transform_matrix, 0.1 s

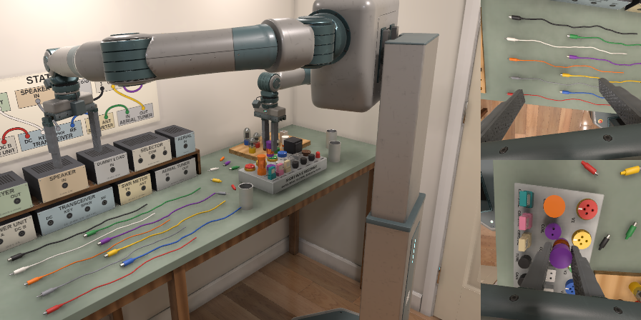R 424 -218 964, 0 -1 -100, 96 -29 0, 32. L 653 502 1142, 0 0 -100, 0 -100 0, 128. Base. Camera -340 1255 1577, 49 -79 -37, -86 -51 -3
right matrix: 0.287 0.958 -0.002 0.424 0.958 -0.287 -0.008 -0.218 -0.008 0.000 -1.000 0.964; gripper: 0.032
left matrix: 1.000 0.001 -0.002 0.653 0.001 -1.000 0.000 0.502 -0.002 0.000 -1.000 1.142; gripper: 0.128
base: 0.000 0.000 0.000

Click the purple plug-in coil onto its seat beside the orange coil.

right matrix: 0.222 0.975 0.000 0.410 0.975 -0.222 -0.001 -0.197 -0.001 0.000 -1.000 0.957; gripper: 0.022
